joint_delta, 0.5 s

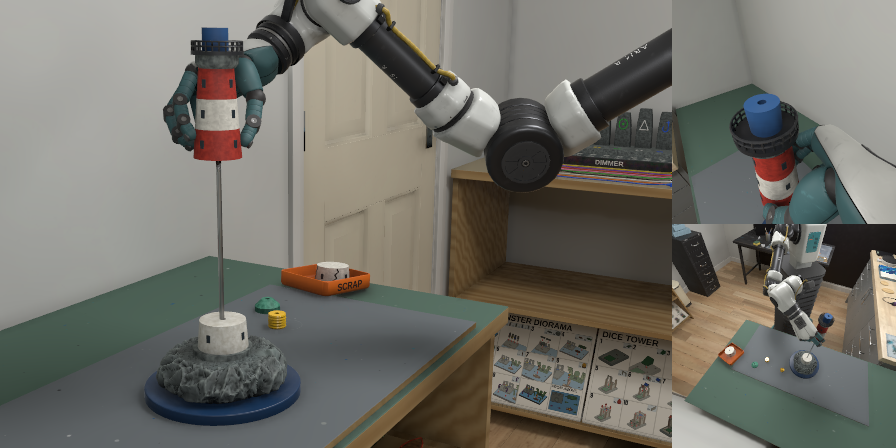R joints 43 29 88 52 -81 31, 627 -302 1157, 15 64 -75, 98 -19 4, 44, tips 15 15 124, 24 73 125, 6 74 125, -11 43 55, -22 42 51. Torso joints 432. Base. Camera 764 613 1268, -28 -93 -22, -96 29 1

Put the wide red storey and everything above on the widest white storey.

R490500499501510495485t501513498i499494499m500493499r500500500l500500500 B500500500
